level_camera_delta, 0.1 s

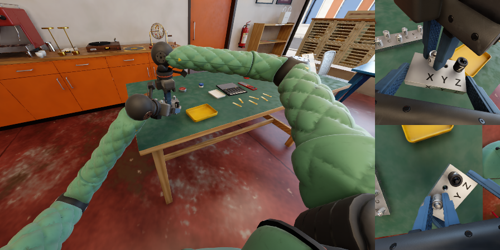R -95 326 558, 1 100 0, 44 0 -90, 18. L -94 342 527, 30 53 79, 93 0 -36, 100. Camera 1304, 0 65 76, 100 0 0

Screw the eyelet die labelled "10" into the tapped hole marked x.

R500499499500477500515 L500498500500500500490
